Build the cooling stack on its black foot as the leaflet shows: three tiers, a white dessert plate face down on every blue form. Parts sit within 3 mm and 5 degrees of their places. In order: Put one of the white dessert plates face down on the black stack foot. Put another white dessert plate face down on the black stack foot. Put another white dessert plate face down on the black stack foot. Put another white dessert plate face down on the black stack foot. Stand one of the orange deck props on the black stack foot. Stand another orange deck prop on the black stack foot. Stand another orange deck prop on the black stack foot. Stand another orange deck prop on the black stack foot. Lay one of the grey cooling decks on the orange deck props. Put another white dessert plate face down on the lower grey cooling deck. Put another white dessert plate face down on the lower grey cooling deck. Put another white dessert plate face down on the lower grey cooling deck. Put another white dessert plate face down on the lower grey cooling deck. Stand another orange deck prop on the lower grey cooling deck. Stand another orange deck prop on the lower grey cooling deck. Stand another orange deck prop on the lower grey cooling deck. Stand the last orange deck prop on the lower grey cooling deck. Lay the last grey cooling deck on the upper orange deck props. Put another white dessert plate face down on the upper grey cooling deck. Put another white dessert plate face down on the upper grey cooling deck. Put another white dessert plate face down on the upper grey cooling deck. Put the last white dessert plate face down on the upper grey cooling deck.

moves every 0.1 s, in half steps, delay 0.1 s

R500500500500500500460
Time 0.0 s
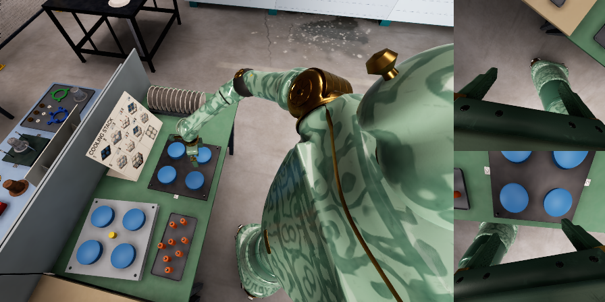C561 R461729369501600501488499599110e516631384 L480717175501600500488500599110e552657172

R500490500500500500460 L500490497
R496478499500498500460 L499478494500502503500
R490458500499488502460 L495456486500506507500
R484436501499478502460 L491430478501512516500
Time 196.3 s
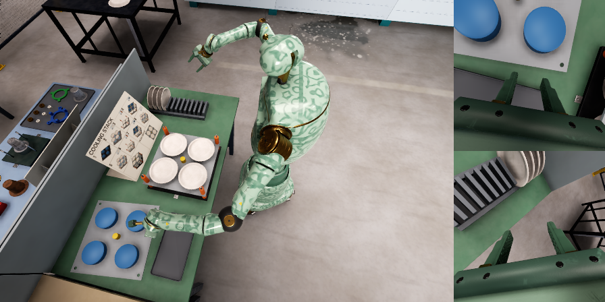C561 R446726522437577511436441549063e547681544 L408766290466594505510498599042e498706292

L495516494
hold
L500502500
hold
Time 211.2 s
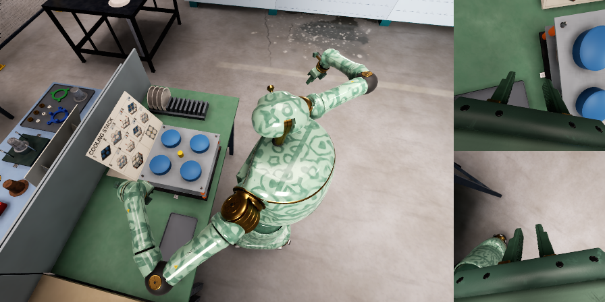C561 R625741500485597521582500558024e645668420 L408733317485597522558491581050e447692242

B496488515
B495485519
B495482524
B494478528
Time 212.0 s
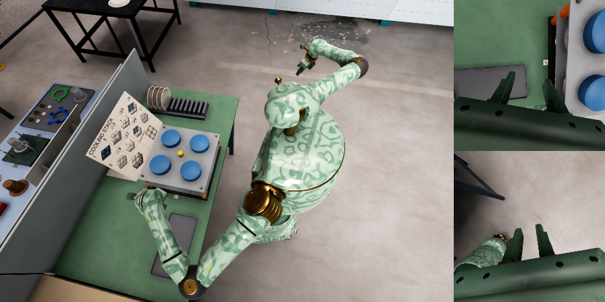C561 R609741524481597518571500571024e642668448 L426732307482596519543491590050e478692239

B490464546
B490462549
B489460552
B488458554
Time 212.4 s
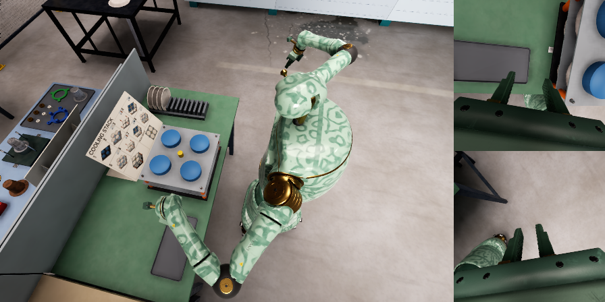C561 R594741540479597516561500579024e638668466 L441732301479596516531491594050e498692240

B488457555
B488456557
B488455558
B488454559
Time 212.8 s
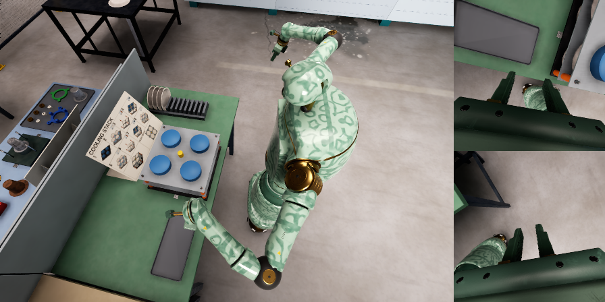C561 R568741560477597511544500590024e624668499 L465732295477596512512491599050e536692248

B488454559
B488453560
B488454559
B487454559
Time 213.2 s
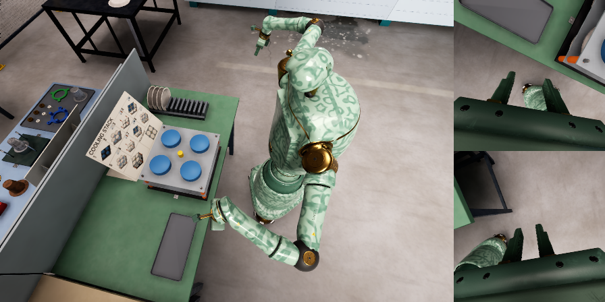C561 R541741573475597507527500596024e607668524 L488732295475596508494491599050e566692261

B488455557
B488456556
B488457555
B489459553
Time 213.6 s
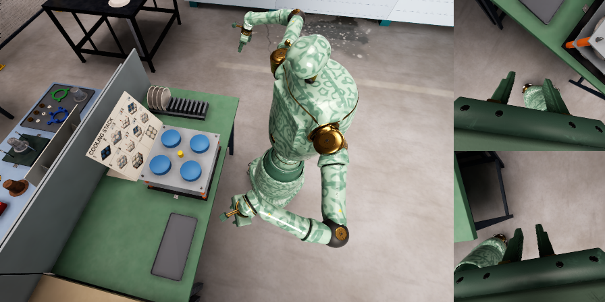C561 R513741582474597502510500599024e587668545 L510732298474596503477491597050e593692279

B489461550
B490463547
B491466545
B491468541
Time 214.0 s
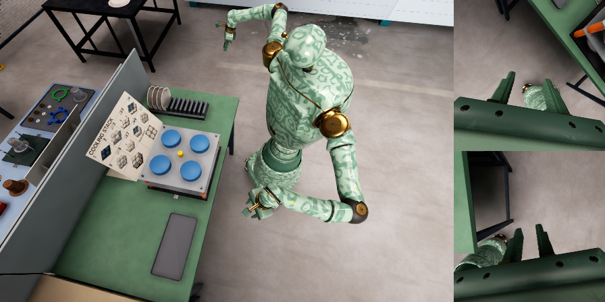C561 R491741585474597499497500600024e572668556 L525732303474596500464491593050e608692293

L501500498 B491470538
B492474534
B493477530
B494480526
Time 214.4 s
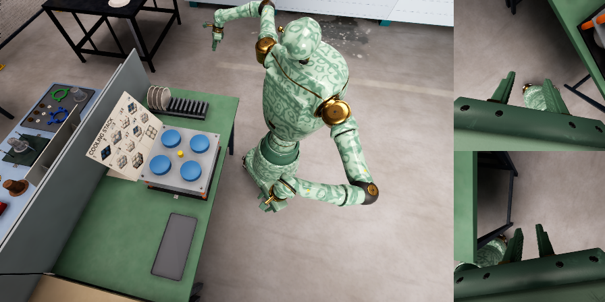C561 R473741585474597496486501599024e555668566 L538732309474596497454491588050e622692309

B495483522
B496487517
B497491512
B498494507
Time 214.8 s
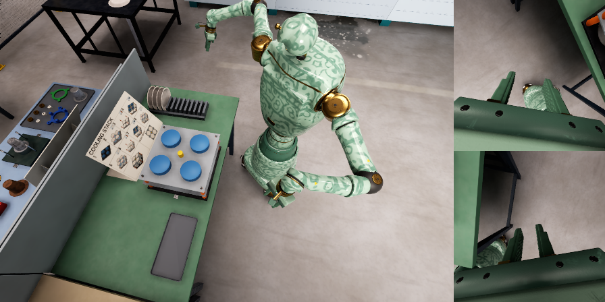C561 R462741584475597494479501598024e543668571 L545732313474596495448491585050e630692320

B499497504
B498498504
B495497508
B491495514
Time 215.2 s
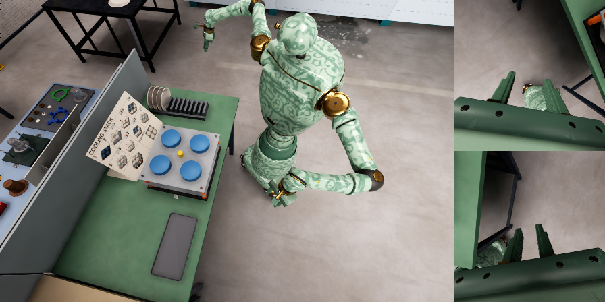C561 R459741583475597494477500597024e541668572 L548733314474597495447491584050e633692323

B487492521
B484489528
B480486533
B476483539
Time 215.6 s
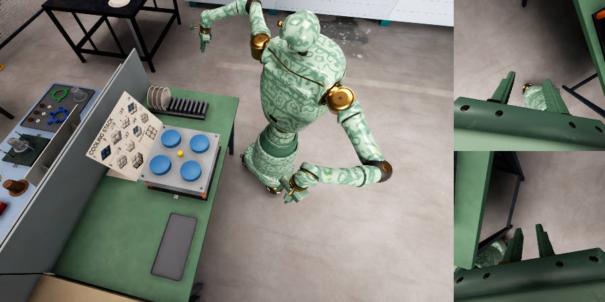C561 R452741580475597492470500595024e535668576 L562733319475597493440491579050e646692334

B473481545
B471479549
B468477554
B465476558
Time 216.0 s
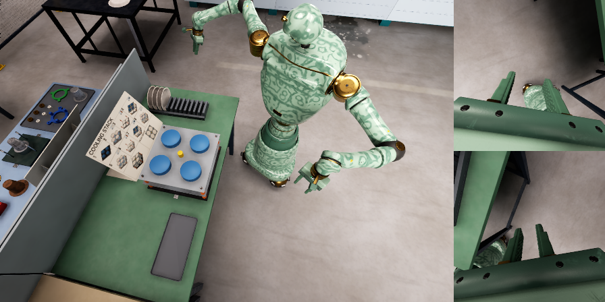C561 R439741573477597488456500590024e521668581 L587733332476597489429491569050e668692359

B463474562
B462472565
B461471567
B459470568
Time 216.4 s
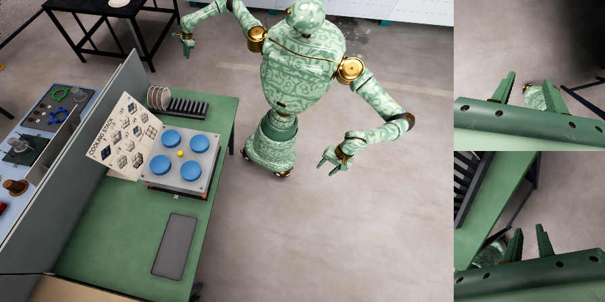C561 R426741563479597484441500581024e508668584 L614732350479596485418491556050e686692387

B458470570
B459470571
B458469571
B458469570
